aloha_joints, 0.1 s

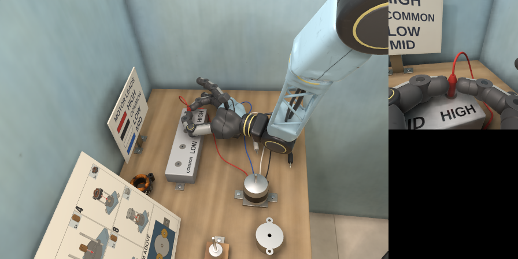R joints -18 81 -18 91 13 -72 102, 957 48 61, 100 1 -10, 1 -100 4, 8, tips 0 -18 158, 30 96 176, 0 14 161, -30 95 176. Torso joints 639. Camera 522 577 725, 43 -52 -74, -85 -50 -13
[-0.321, 1.411, -0.306, 1.589, 0.233, -1.252, 1.787, 0.05, 0.000, -0.018, 0.158, 0.030, 0.096, 0.176, 0.000, 0.014, 0.161, -0.030, 0.095, 0.176, 0.639]

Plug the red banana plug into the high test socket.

[-0.321, 1.411, -0.306, 1.588, 0.233, -1.251, 1.787, 0.13, 0.000, -0.025, 0.157, 0.030, 0.107, 0.170, 0.000, 0.022, 0.160, -0.030, 0.107, 0.170, 0.639]
